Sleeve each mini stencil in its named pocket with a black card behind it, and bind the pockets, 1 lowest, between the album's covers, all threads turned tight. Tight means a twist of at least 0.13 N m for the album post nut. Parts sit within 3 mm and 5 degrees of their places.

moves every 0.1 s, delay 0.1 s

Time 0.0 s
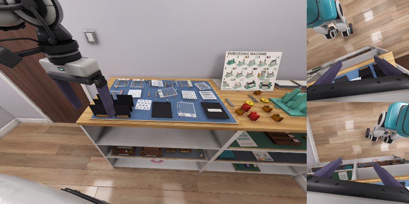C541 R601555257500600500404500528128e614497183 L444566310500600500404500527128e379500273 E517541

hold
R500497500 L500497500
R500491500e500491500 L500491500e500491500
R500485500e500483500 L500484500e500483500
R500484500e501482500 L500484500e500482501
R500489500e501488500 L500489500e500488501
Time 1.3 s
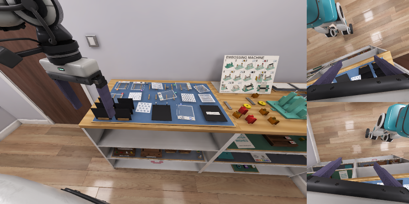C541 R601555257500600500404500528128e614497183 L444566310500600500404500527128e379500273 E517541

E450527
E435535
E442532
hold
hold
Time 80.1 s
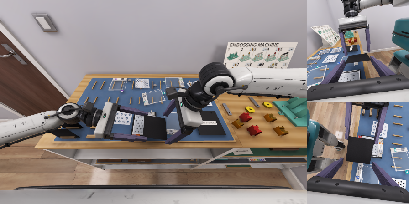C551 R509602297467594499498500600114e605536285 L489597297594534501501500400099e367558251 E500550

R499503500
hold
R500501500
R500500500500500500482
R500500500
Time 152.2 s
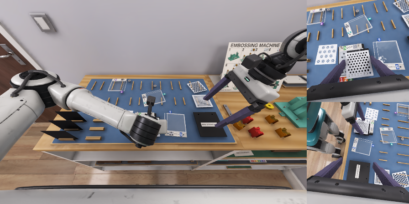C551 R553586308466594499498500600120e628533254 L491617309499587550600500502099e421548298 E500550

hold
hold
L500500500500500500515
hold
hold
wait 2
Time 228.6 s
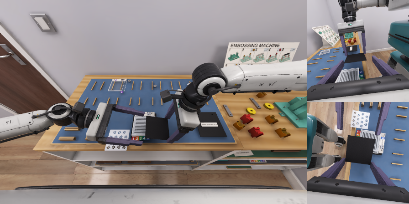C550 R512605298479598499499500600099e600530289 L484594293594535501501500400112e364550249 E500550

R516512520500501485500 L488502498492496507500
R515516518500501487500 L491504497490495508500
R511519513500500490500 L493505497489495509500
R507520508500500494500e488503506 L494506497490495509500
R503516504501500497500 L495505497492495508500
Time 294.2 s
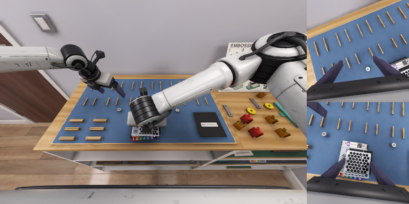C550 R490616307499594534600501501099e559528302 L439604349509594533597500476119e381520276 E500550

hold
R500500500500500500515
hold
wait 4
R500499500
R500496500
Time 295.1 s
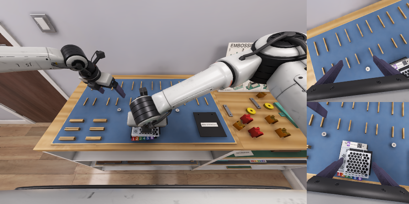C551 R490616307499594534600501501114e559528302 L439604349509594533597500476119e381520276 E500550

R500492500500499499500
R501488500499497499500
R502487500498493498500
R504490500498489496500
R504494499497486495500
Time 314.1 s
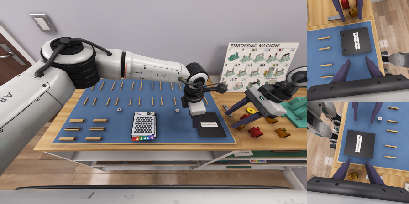C551 R590613314470595500499500600060e632536243 L545612313528596501502500400059e454530299 E500550

L500501500
hold
hold
hold
hold
R499504500 L501504500
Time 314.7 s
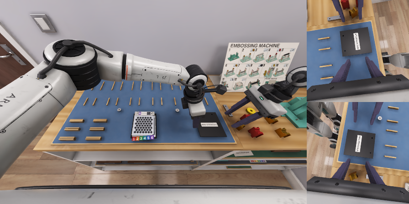C551 R590613314470595500499500600060e632536243 L546613313529596501502500400059e454531299 E500550

R498509500 L502509500
R497515500500499500500 L503514500
R497518500 L504517500
R498518499500500499500 L503518501
R498515500 L503516500
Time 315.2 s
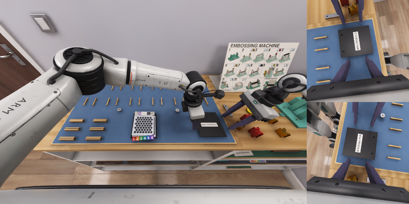C551 R589620313470596500498500600060e632537244 L547620313529596500501500400059e456535298 E500550

R496511500500500500500 L503510500
R496507500 L504506500
R496503500 L505503500
R495501500 L505501500
R495501500 L505501500
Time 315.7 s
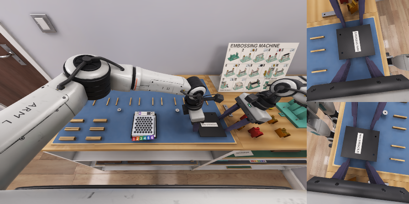C550 R587624314471596500498500600060e631538246 L549624313529596501502500400059e459538298 E500550

R496501500 L504501500500500499500
hold
hold
R496499500 L504499500
R496496500 L503496500
R496490500 L503490500
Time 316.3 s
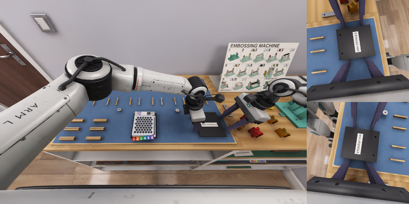C550 R587624314472596499498500600060e631538247 L549624313528596500502500400059e460538297 E500550

R494484499 L501484500
R487481499 L494481499
R478481499 L485480499
R467483499 L475482500
R460485499 L467485500
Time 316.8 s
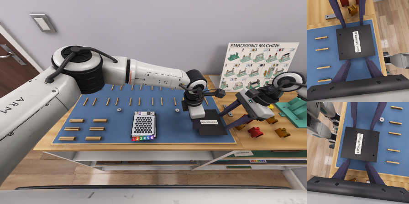C550 R584617313472596500499500600060e631537246 L546617313528596501501500400059e454533299 E500550

R456488499 L464487499
R455490499 L462489499
R455493499e491491524 L462493499e477495502
R454496499 L462496499e460490497
R454498499 L461497499
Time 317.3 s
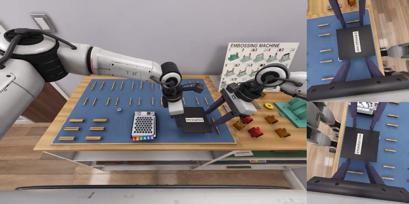C550 R561611313472596500499500600061e628535256 L524611312528596501501500400059e434527300 E500550

R453499498 L460498499
R453499498 L461500499
R454500499 L461500500
R454500499 L461499500
R453500499e475497530 L461499500
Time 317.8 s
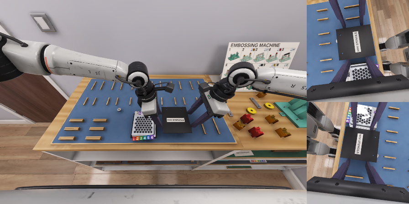C551 R538610312472596500499500600061e619534271 L501611312529596500501500400060e411524296 E500550

R453500499e472496530 L461499500
R454499499 L461499500
R455500498500500502500 L463500500
R458501498 L465501500
R465501499 L472502500
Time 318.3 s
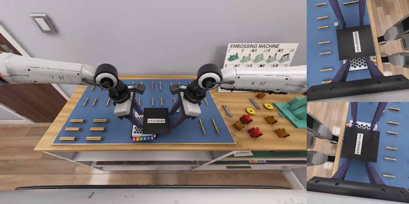C550 R516612311473596500499500600061e604534287 L478612311529596500501500400060e392526286 E500550

R473502499 L480503500
R480503499 L487504500
R484504500 L492504501
R488503500 L496503501
R492501500 L499501501
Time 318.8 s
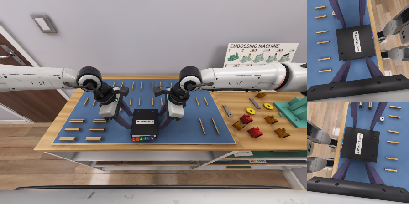C551 R504614311472596500499500600061e594535293 L466614311528596500501500400060e383528279 E500550

R494500499
L502499500
hold
hold
hold
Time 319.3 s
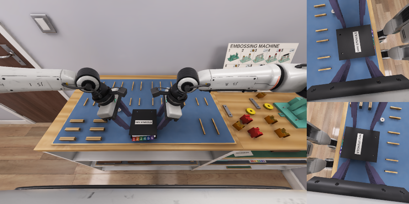C551 R502615311472596500499500600061e593536293 L465615311528596500501500400060e382528278 E500550

R496500500 L504500501500500499500
R496501500 L504501501
R496503500499499502500 L504502501
R496505500 L503504501
R496506499 L504506501
R496506499 L504506500500500499500
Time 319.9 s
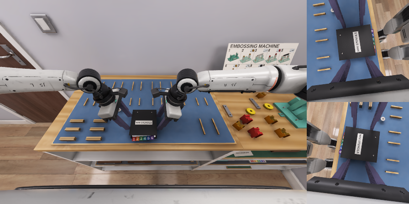C551 R502617311472596499499501600061e593537294 L465617311528596500501499400060e382529279 E500550

R496504499 L503504500
R496502500e499498501 L503502501
Le502498501
hold
R497499499 L504499500
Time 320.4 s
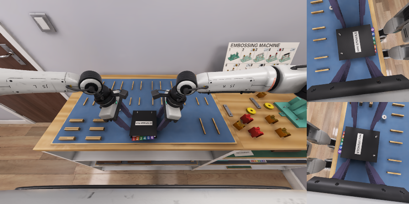C550 R502618311472596499499501600060e592536294 L465618311528596499501499400060e383529279 E500550

hold
hold
hold
R498499500 L501499501
R501498500 L499498501
R504494499 L496495500
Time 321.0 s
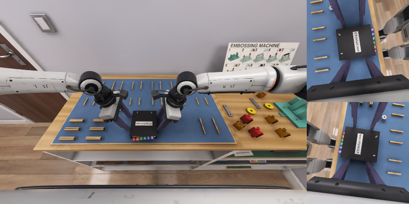C551 R502619311471596499499501600061e592536294 L465619311528596499501499400060e383529279 E500550

R506489499 L494490500
R503484499500500502500 L495484501500498500500
R498482497500500505460 L496481502499496501500
R493488493500500509500 L496485504498493502500
R488495490500500514500 L495491506497489502480
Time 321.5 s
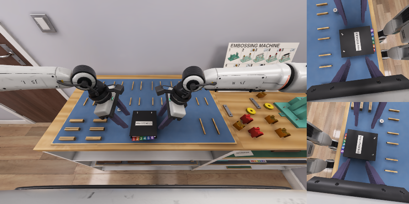C551 R503612310467594499498501600060e597535291 L463612312528596500504499400059e380526276 E500550

R485500487500500517500 L494497508496486503500
R484501486500500518500 L493500510495484504500
R484502486500500518500 L493501510496483504500
R485503487500500517500 L493501510497483504500
R489502490500500513500 L493501510497483504500e507494505
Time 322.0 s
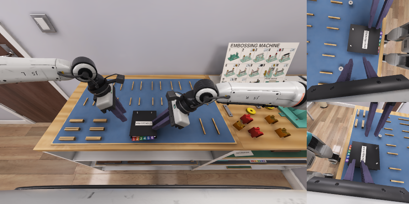C551 R495611303440580499498500600020e607544284 L459610316523597500531493405039e382524278 E500550

R493500494500500509500 L493501510496483504500e507493505
R497500497 L493501510497483503500
L492502510498483503500
L492501510498483504500
L493501510497483504500
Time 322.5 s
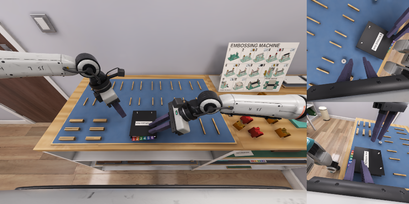C551 R492612300430571499498500600020e610549280 L455611322516599500560490421039e385522280 E500550

L493501510498483504500
L493501510498483504500
L493501510499483504500
L493501510499483504500
L493501510499483504500
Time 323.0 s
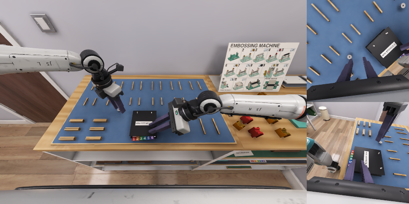C551 R492612300430571499498500600020e610549280 L451611327509600500583493445039e389521283 E500550

L493501510499483503500e507496504
L493501509500483503500e507496504
L493502509500484504500e507496504
L494505507500487503500
L496508505500491502500
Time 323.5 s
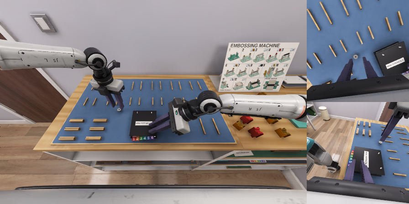C550 R492612300430571499498500600020e610549280 L447612332502600500597498475039e393519285 E500550

L498508503500495501500
L499507501
L500504500
hold
hold
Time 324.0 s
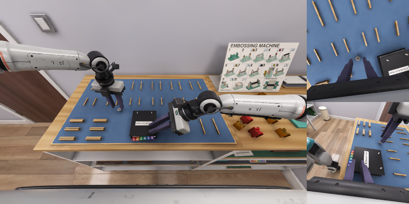C551 R492612300430571499498500600020e610549280 L446616334500600500599500484039e394521287 E500550

hold
L500500500
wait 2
L500504500
L500508500
L500512500
L499515500
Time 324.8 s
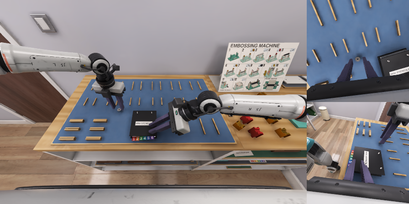C550 R492612300430571499498500600020e610549280 L446617334500600500599500484039e394522287 E500550

L499514500
L500511500
L500508500
L500504500
hold
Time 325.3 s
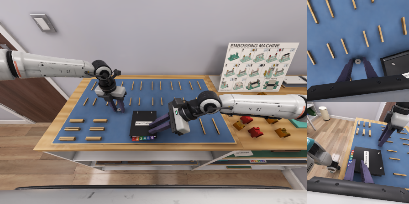C551 R492612300430571499498500600020e610549280 L446624334500600500599500484039e395525288 E500550

L500500500500500500471
hold
hold
hold
hold
hold
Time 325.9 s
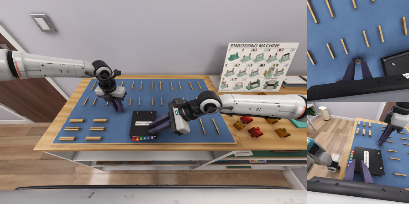C551 R492612300430571499498500600020e610549280 L446624334500600500599500484020e395525288 E500550

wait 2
L500497500
L501493500
L502486499500498500500
L503480499500496501500
L507481498499493500500
L511486496499489500500
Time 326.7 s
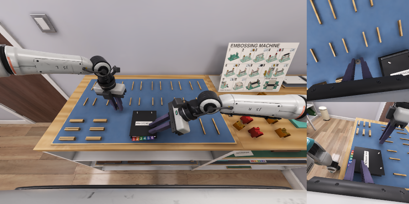C551 R492612300430571499498500600020e610549280 L446618334500600501599500487020e395522287 E500550

L514491495500485500500
L516494494500483500500e511491504
L517495494500483500500
L518496494500483500500
L518495494500482500500
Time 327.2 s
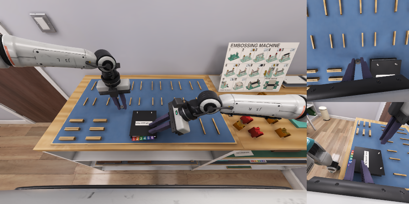C550 R492612300430571499498500600020e610549280 L453613331500600500599500512020e399517289 E500550

L517495494500482500500
L517496494500482500500
L517496494500483500500
L517496494500483500500
L517496494500482500500
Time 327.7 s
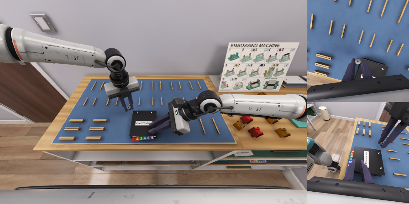C551 R492612300430571499498500600020e610549280 L464611328500600500588500547020e405515291 E500550

L517497494500482500500
L516498494500483499500
L516501494500483499500
L515502495500484500500
L511503496500489500500
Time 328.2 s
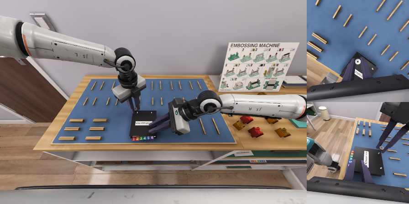C551 R492612300430571499498500600020e610549280 L473609325500600500568500574020e412512293 E500550

L506503498500494500500
L503502499500497500500
L501501499500498500500
hold
L500500500
